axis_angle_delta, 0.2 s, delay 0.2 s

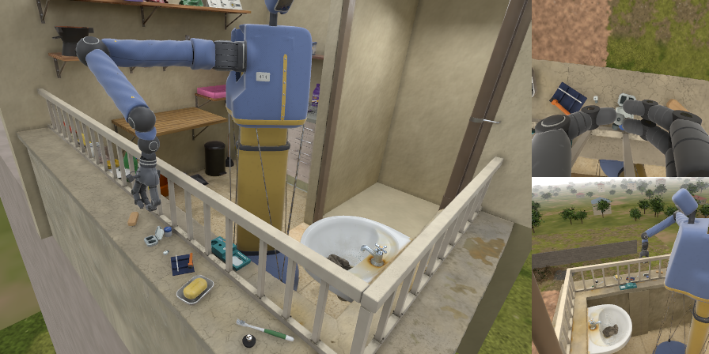R 598 -548 1010, 11 -11 -99, -74 -67 0, 8, tips 0 -17 159, 15 13 160, -15 15 161. Base. Camera 1724 -234 1693, -89 12 -43, 11 99 5

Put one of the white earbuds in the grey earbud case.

position: -1.4 -1.4 -9.5; rotation: -0.92 0.40 0.05 6.8; gripper: 0.6; thumb: 0.0 0.1 0.0; index: 0.0 0.0 0.0; middle: 0.0 -0.2 -0.1
